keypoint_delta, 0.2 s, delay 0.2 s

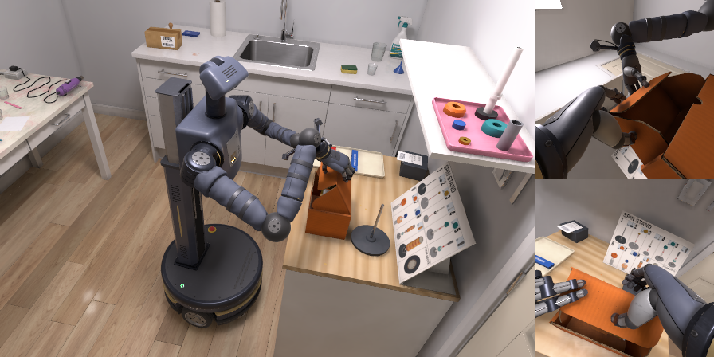R 304 839 1063, 11 95 29, 98 -6 -18, 61, tips 15 8 124, 21 84 126, 4 84 125, -12 85 122, -27 86 110. L 298 872 1171, 68 25 -69, 12 89 44, 72, tips 15 -14 124, 24 -102 125, 6 -102 125, -10 -40 66, -21 -39 59. Base. Camera 1079, 4 64 77, 100 -6 0

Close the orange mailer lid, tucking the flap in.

R482532514531511475519492475t501502500i500500500m500500500r500501500l500501499 L509481537496491494504523508t501490499i500509501m500509500r500500498l500500498 B500500500
